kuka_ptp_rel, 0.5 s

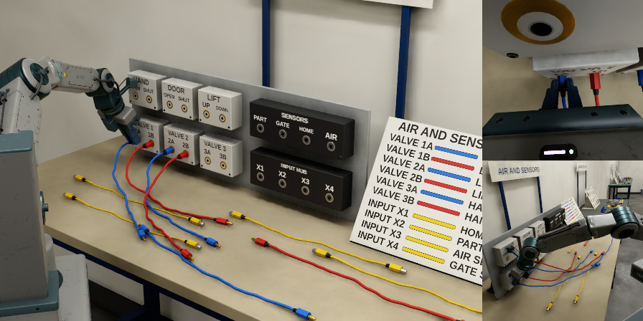R joints 1 62 -38 57 22 42 26, 775 -288 77, 32 -40 -86, -79 -62 0, 14. Torso joints 475. Base. Camera -1398 -141 847, 91 -19 -36, -21 -98 -1

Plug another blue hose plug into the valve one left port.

PTP_REL {A1 0.13, A2 0.04, A3 0.14, A4 -0.10, A5 0.04, A6 -0.03, A7 -0.22}
GRIP(24.6)
SET_base({forward -0.4, left 0.0, turn_left 0.06})
